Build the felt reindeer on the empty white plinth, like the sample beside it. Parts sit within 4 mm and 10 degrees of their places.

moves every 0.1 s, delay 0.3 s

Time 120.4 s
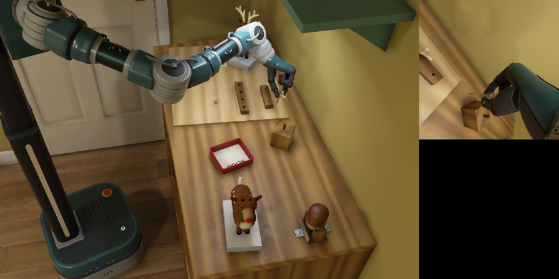C547 R554722509506592462595507531000t515536624i516554625m507545562r490543556l478542551e468670461

R494484450501481505500
R492485450500481504500
R489485450499481503500
R487486451499481501500
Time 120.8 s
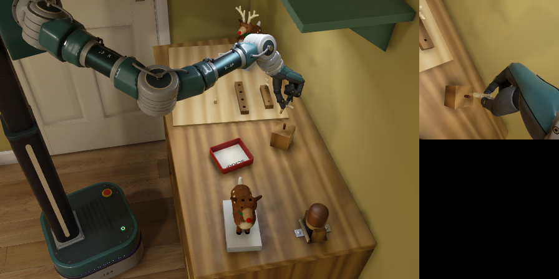C547 R553716489508593465583513554000t515536624i516554625m507545562r490543556l478542551e462664445

R485486451500481500500
R483486451500481499500
R480486451500481498500
R478487452500481497500
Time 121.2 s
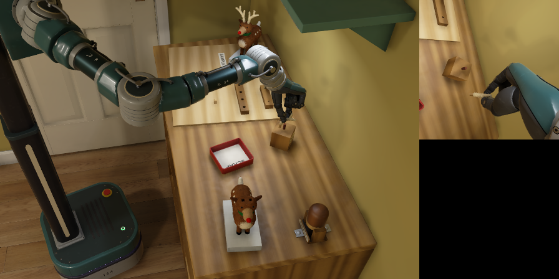C547 R549711469515593468566515574000t515536624i516554625m507545562r490543556l478542551e453659432

R477487452501481496500
R476486452502482496500
R475486451502482495500
R474486451503483495500
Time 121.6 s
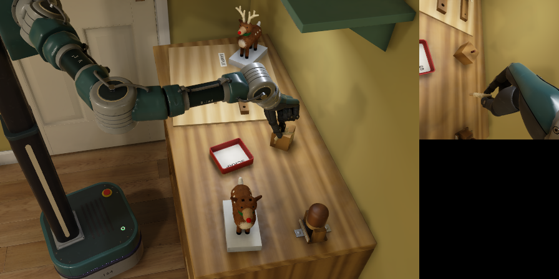C547 R542706449526593473545512588000t515536624i516554625m507545562r490543556l478542551e442652421

R474486451503484496500
R474486451503484496500
R475488452503485497500
R476489454502487497500
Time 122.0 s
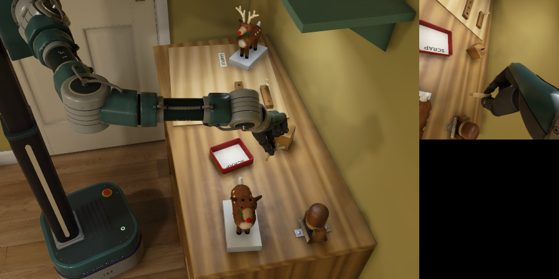C547 R533700429537591484524507597000t515536624i516554625m507545562r490543556l478542551e431643414

R480492459501490498500
R484496465501492499500
R490504476500494500500
R494508485500496501500
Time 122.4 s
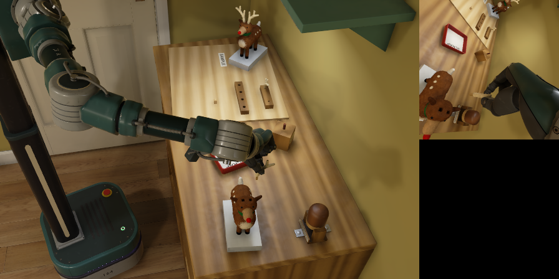C547 R524695410543590494507503600000t515536624i516554625m507545562r490543556l478542551e428641413

R496507494
hold
hold
hold
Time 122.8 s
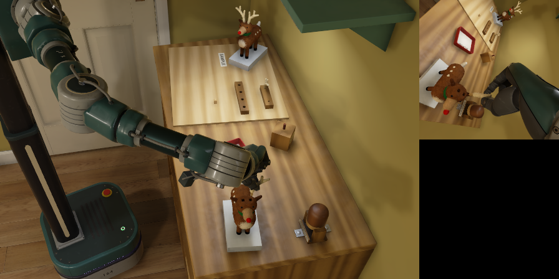C547 R522698402543590498500502600000t515536624i516554625m507545562r490543556l478542551e432645415

hold
hold
R498500502
R497500503
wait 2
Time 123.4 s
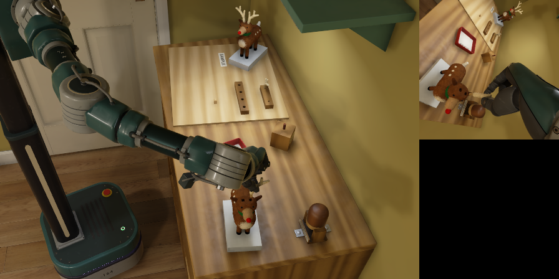C547 R522698402543590498501502600000t515536624i516554625m507545562r490543556l478542551e432645415

hold
R498499501500500499500
R498501501499500498500
R497502501499500496500
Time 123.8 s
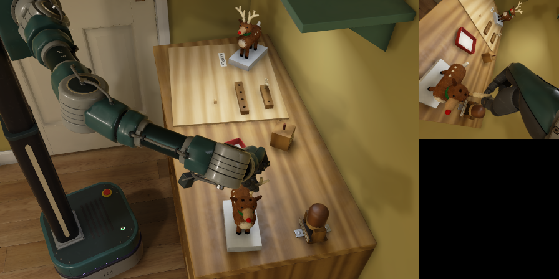C547 R522698403543590498501502600000t515536624i516554625m507545562r490543556l478542551e432644415

R496503501
R496502501
R498503502
R499503502
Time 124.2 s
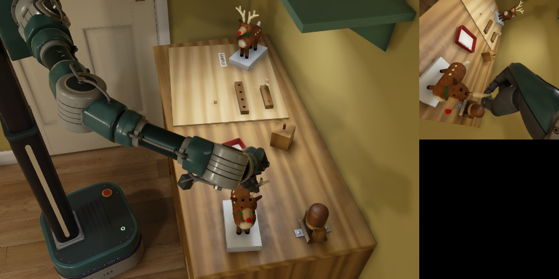C547 R522699402546589497501503600000t515536624i516554625m507545562r490543556l478542551e430643414

R498504502
R498503501
R497503501
R498503501
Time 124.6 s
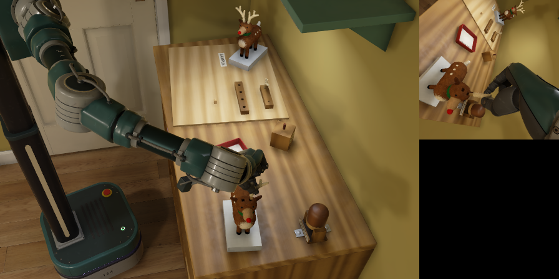C547 R522700403546589497501503600000t515536624i516554625m507545562r490543556l478542551e430643414

R498503501
R498504501
R498505502
R498505502
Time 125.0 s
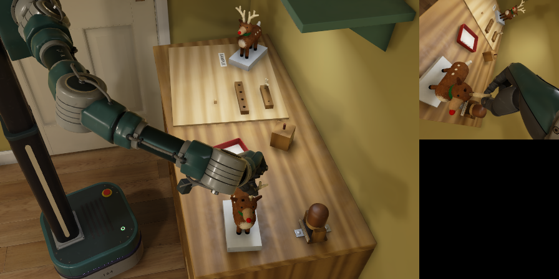C547 R522702402546589497501503600000t515536624i516554625m507545562r490543556l478542551e431643414

R498504502
R497504501
hold
R498499501
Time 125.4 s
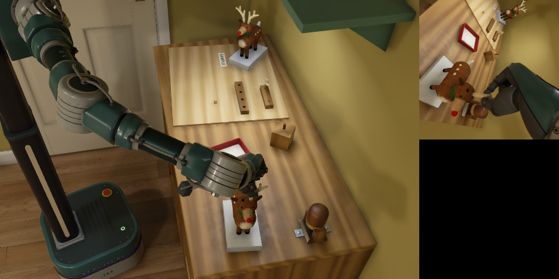C547 R522704403546589497501503600000t515536624i516554625m507545562r490543556l478542551e431644414

hold
hold
hold
hold
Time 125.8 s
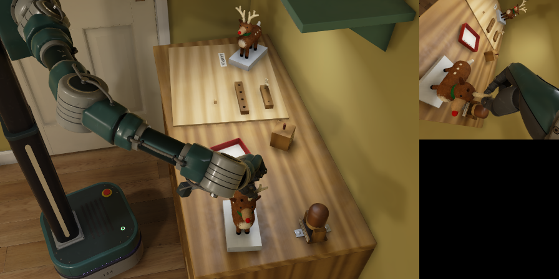C547 R522704402546589497501503600000t515536624i516554625m507545562r490543556l478542551e431644414

hold
R497500501i501494498
R497501501t500503499i500497499
Rt500499500i500501500
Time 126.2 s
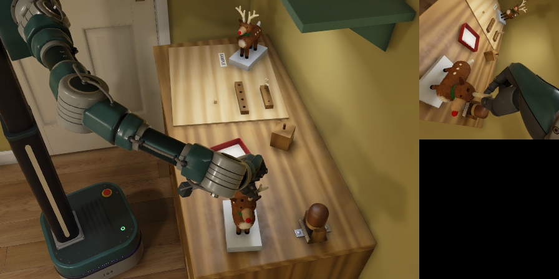C547 R522704403546589497501503600000t515536624i516554625m507545562r490543556l478542551e431644414

hold
Rt501498500i500502500
Rt501498500i500502500
Rt500496500i499504500
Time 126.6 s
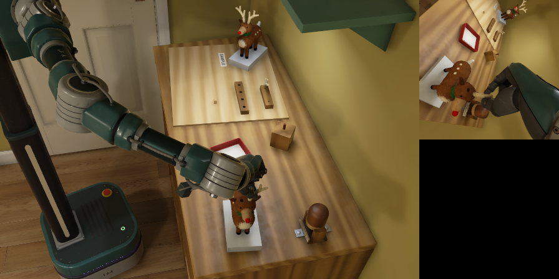C547 R521705402546589497501503600001t515535624i516556625m507545562r490543556l478542551e431644414

Rt500491500i499511500m500499505r500498504l500498504
Ri499511500m500499504l500499503
Rm500499508r500498507l501498506
Rm499500505
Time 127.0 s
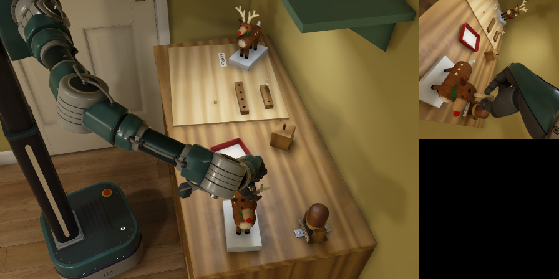C547 R522705402546589497501503600007t515530624i516561625m507545563r490542556l478541552e431644414

Rr500500504l500500503
R496492502m500500502r500500502l500500502
R491481502m500500502r500500502l500500502
R488468506500502500500m500500502r500500502
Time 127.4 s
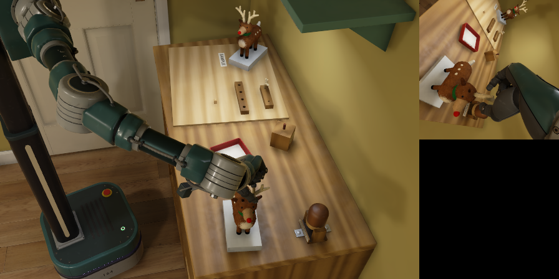C547 R522705402546589497501503600016t515525624i515569625m506544570r490541563l479539557e431644414

R487459514500504501500m500500502
R495463526500506501500m500500502
R508478539500508502500
R520495548500509502500
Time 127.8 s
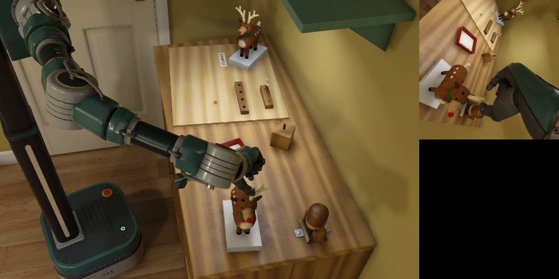C547 R518694405545589496503503600017t515525624i515569625m506544573r490541566l478539559e424637411

R526506551500509503500
R526511551500509503500
R524514551501510503500
R522515550501512503500
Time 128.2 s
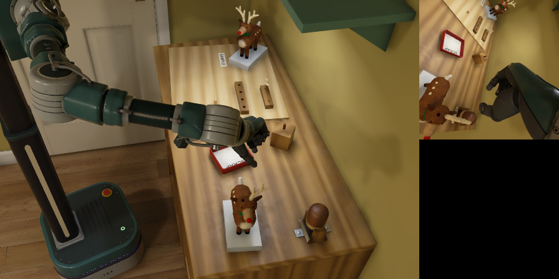C547 R524690421542590490515504599017t515525624i515569625m506544574r490541566l478539559e424635412

R520515550501513503500
R519515550501514504500
R519515551501514504500
R518515551501515504500
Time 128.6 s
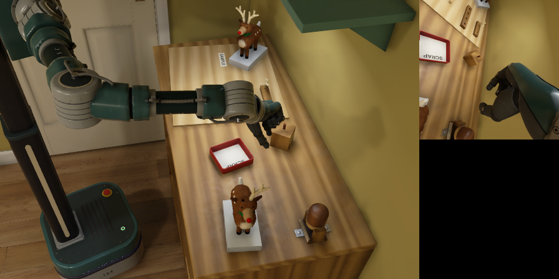C547 R534696441535592485530504595017t515525624i515569625m506544574r490541566l478539559e432643415

R516515552501516504500
R514514552502516503500
R513514553502517503500
R511513553502517503500
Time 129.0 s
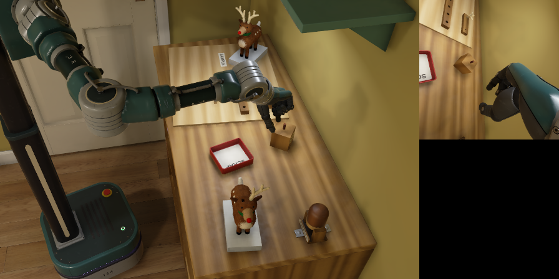C547 R541703462526595480548506587017t515525624i515569625m506544574r490541566l478539559e443656422

R510513554502518502500
R508513554502519501500
R506512554502519501500
R504511554503519501500
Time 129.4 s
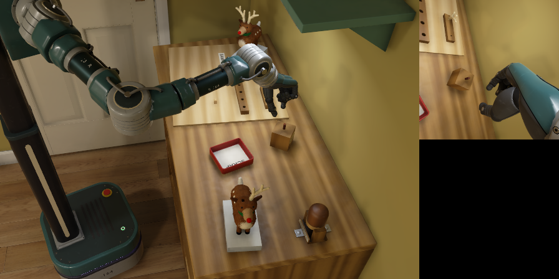C547 R546709483516596478567506574017t515525624i515569625m506544574r490541566l478539559e453665434

R503510554502519500500
R501510555502519499500
R500509556501519498500
R498510555501518499500
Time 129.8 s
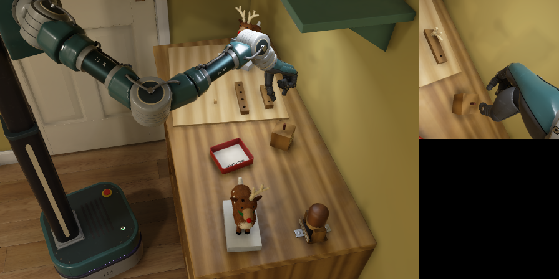C547 R549714505509597477584505554017t515525624i515569625m506544574r490541566l478539559e462673449

R497510555501518499500
R496511554500517498500
R495512554500516498500
R494513550500515499500
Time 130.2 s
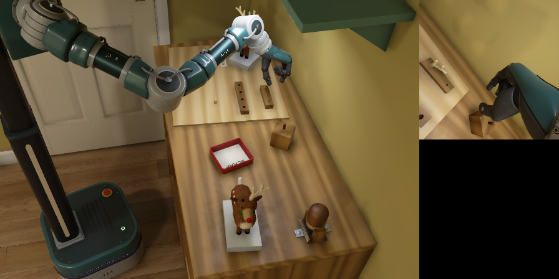C547 R549718527504597477595503531017t515525624i515569625m506544574r490541566l478539559e468678469

R494515543501512499500e502501547
R495517531501509499500
R497518517501507499500
R498514508
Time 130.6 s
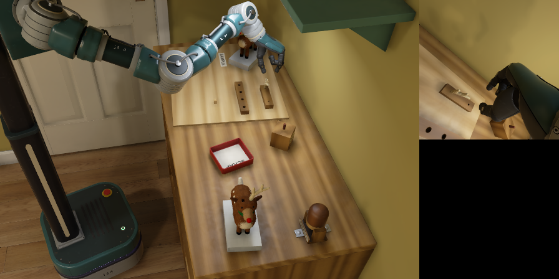C547 R547723547501597477599501511017t515525624i515569625m506544574r490541566l478539559e469680490

R498507502
hold
R498499500
hold
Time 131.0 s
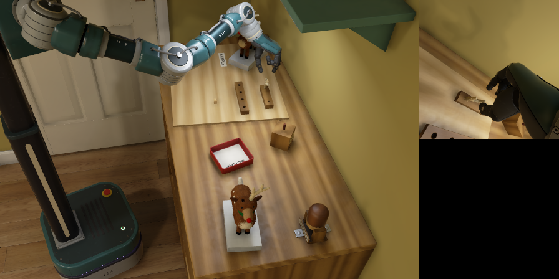C547 R547729552501597478600500504017t515525624i515569625m506544574r490541566l478539559e469682496

R498499501500501500500
hold
R499505499t500504500i500495500
R499517497
R498525496t500504500i500495500
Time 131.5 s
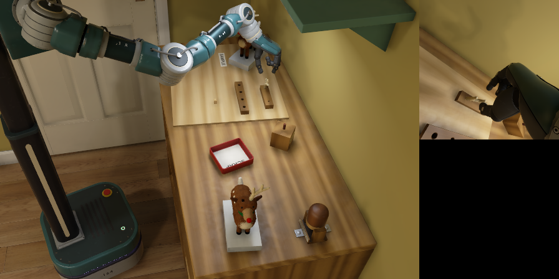C547 R546729552500597478600500504017t515525624i515569625m506544574r490541566l478539559e469682496

R498525497t500504500i500495500
R499519498500501499500i500495500
R498514498t500503500i501495500
R498508498t500503500i501494500
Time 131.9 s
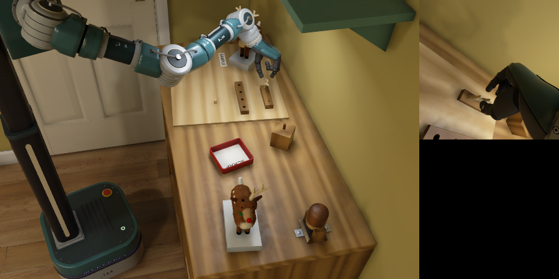C547 R547736551500597478600501504010t515529624i515564626m506544574r490541566l478539559e467685496

Rt500504500i501495500
Rt500504500i501494500
Rt500504500i500495500
Rt500504500i500500499
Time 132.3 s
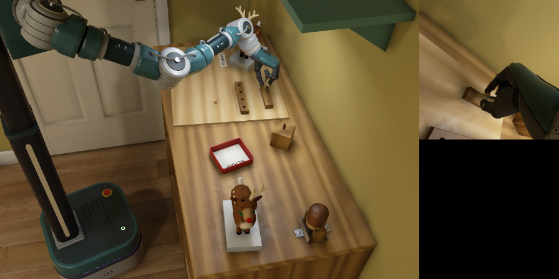C547 R547742550501597478600500503003t515533624i516558626m506544574r490541566l478539559e466686497

Rt500502499i500495498
Rt500506498i501491497m500500498r500500498l501500499
Rt501507497i502488496m500500497r500500497l501500497
Rm500500497
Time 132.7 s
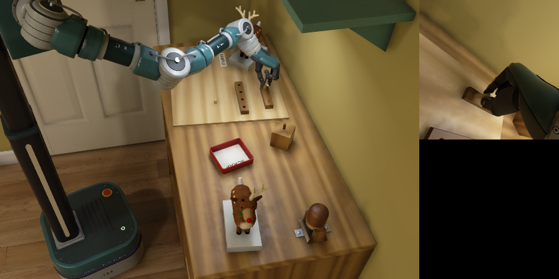C547 R547742550501597478600500503000t515536625i516556626m506544574r490541566l478539559e466686497

Rt501508498m500500497r500500497l501500497
Rt500508498m500500497r500500497
Ri501491497m500500497l500500498
Rm500500497r500500497l500500498
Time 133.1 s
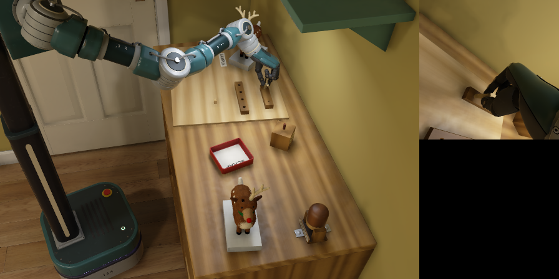C547 R547742550501597478600500503000t515536624i516554626m506544571r490541563l479539557e466686497

hold
R499499501i502490497m500500497r500501497l500501498
R500499501
R500497501m500500497l500501498
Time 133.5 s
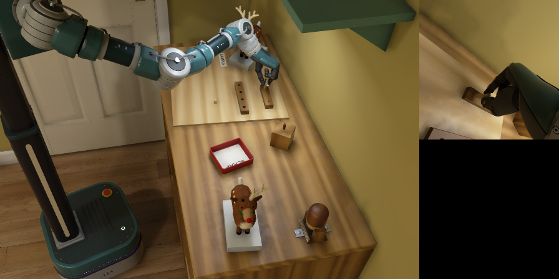C547 R547742550501597478600500503000t515536624i516555626m506544567r490540560l479539554e466686497

R499496501m500501498r499501498
R499494500
R499493500
R499492500r500501499l500501499
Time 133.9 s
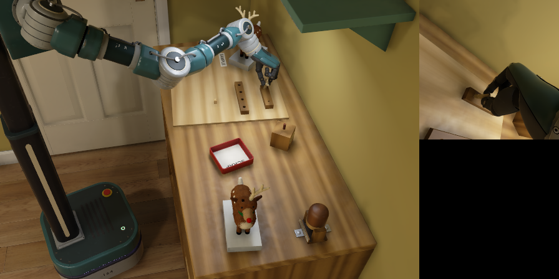C547 R547741550501597478600500503000t515536624i517554626m506544564r490541557l479541552e466686497

R498493500
R498493500
R498493500
R498495501
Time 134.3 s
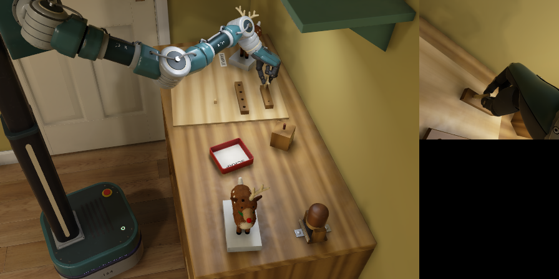C547 R547739550501597478600500503000t515536624i517554626m506545563r490542556l478541551e467685497

hold
hold
hold
hold
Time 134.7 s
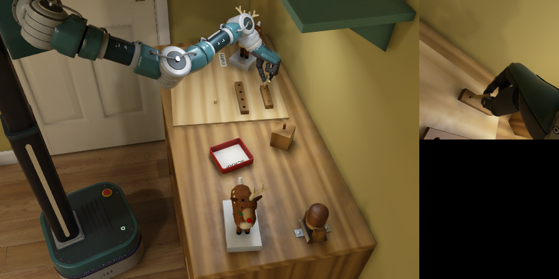C547 R547737550501597478600500503000t515536624i517554626m506545563r490543555l478542551e467685496

hold
R499499499t502508498m500500499
hold
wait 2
R497491495500501500500
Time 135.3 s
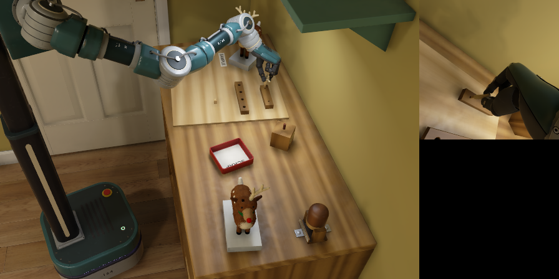C547 R547737550501597478600500503000t515535624i517554626m506545563r490543555l478542551e467685496

R495483488500503500500
R492480473500506499500
R489484460501509499500e501499463
R487488450501512499500
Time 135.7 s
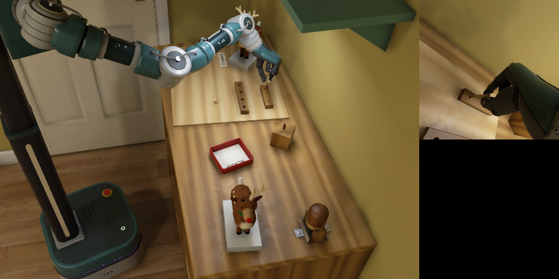C547 R547735549501597478600500502000t515535624i517554626m506545562r490543555l478542551e467684494

R486490448501513499500
R485491448501514499500
R485490448501514499500
R485490448501515499500
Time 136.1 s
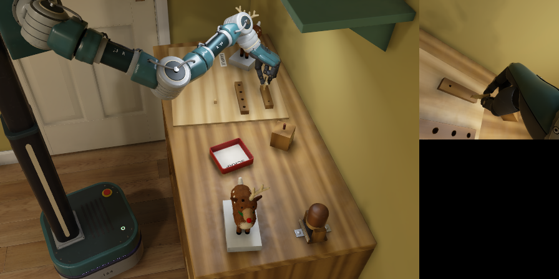C547 R543730532499598479599498488000t515535624i517554626m506545562r490543555l478542551e466685477

R485489448501516498500
R485489448500517498500e490492466
R485488448500518499500e489489466
R485487448500518499500
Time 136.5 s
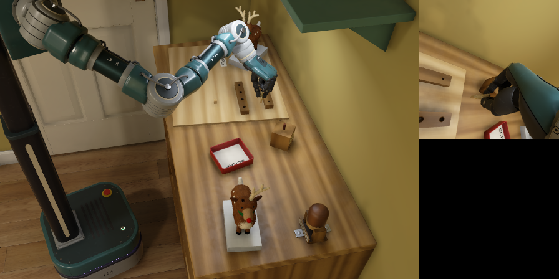C547 R538726511497598481595497469000t515535624i517554626m506545562r490543555l478542551e462684461

R486486449500519499500t502509497i501492497
R486485449500519499500
R487484449500519499500
R487483449500519500500
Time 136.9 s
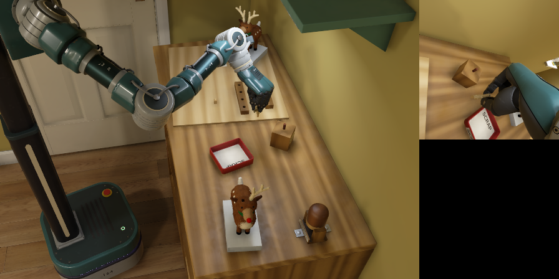C547 R532721490495598483584495446000t515535624i517554626m506545562r490543555l478542551e457680447

R487483450499519501500
R487483450499519501500
R488483450500519501500
R488482449500519502500e489481481
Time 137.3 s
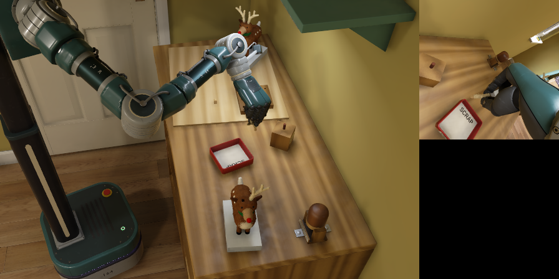C547 R527715469492599485567494426000t516536624i517554626m506545562r490543555l478542551e452675437

R488482449500518502500e490480483
R489482449500518502500e491481485
R489482449501517502500
R489482449501517502500
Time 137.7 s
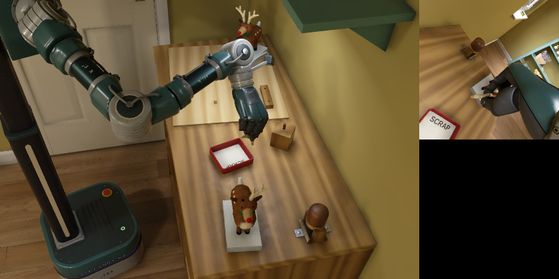C547 R523708449486598488545495411000t516536624i517554626m506545562r490543555l478542551e448667429

R489483449500516502500
R489485450500515502500
R489487451500513502500
R490489455500511501500
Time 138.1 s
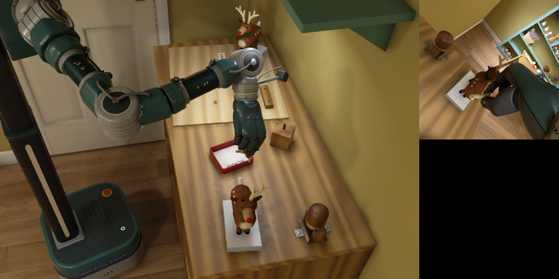C547 R519702428482598493522497403000t516536624i517554626m506545562r490543555l478542551e444660424

R492494462500509500500
R494500473500506500500
R496505483499504500500
R497504492499502500500
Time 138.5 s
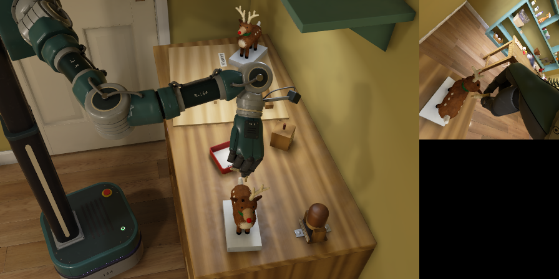C547 R515697409479598497505498400000t516536624i517554626m506545562r490543555l478542551e442656421

R497502498
hold
hold
hold
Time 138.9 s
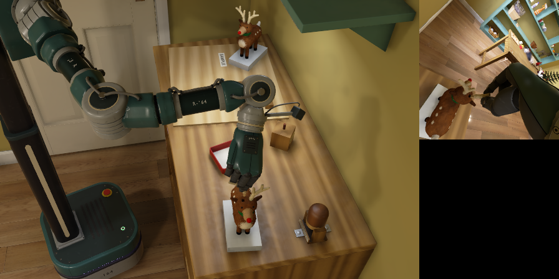C547 R515698402478598498500498400000t516536624i517554626m506545562r490543555l478542551e441656421

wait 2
R499500500499500501500
R499501499498500503500
R499502499
R498502500
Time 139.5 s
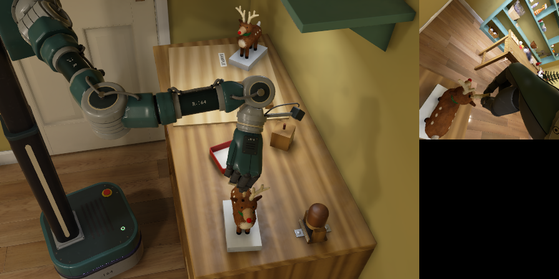C547 R514698402478598498500498400000t516536624i517554626m506545562r490543555l478542551e441656421

R498501500
R497502500
R498503501
R498503501
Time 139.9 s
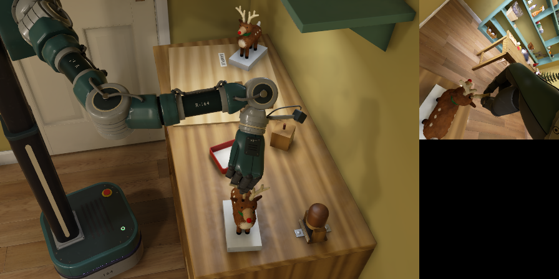C547 R515699401475597496500496400000t516536624i517554626m506545562r490543555l478542551e442658422

R498503501
R498503500
R498503500
R498504501
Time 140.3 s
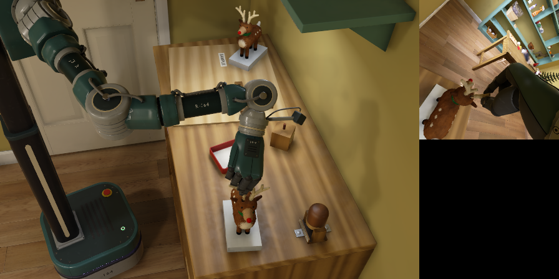C547 R515701401476597496500496400000t516536624i517554626m506545562r490543555l478542551e442658422

R498504501
R498505501
R498505501
R498504501
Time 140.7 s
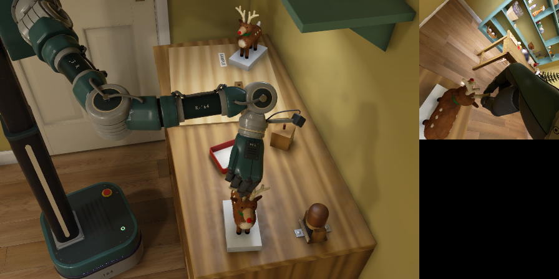C547 R515703401476597496500496400000t516536624i517554626m506545562r490543555l478542551e442658422

R498502501
hold
R498499500
hold
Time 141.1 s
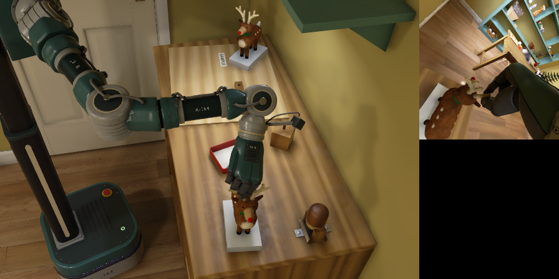C547 R515704401476597496500496400000t516536624i517554626m506545562r490543555l478542551e442659422

hold
R498500501
hold
hold
